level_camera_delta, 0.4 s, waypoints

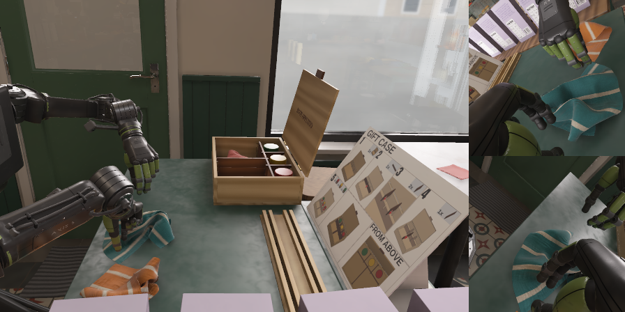R -247 499 671, -1 100 2, -16 -2 99, 21, tips 15 29 124, 24 65 125, 6 65 125, -10 40 67, -22 39 60. L -245 459 860, 7 99 -13, -58 15 80, 30, tips 15 -25 125, 24 -69 125, 6 -70 125, -10 -40 66, -21 -39 60. Base. Camera 1347, 1 38 92, 100 -4 0

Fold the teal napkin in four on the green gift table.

R500507500501500499500t500500500i500500500m500500500r500500500l500500500 L499502492504486502499t500500500i500500500m500500500r500500500l501500499 B500500500
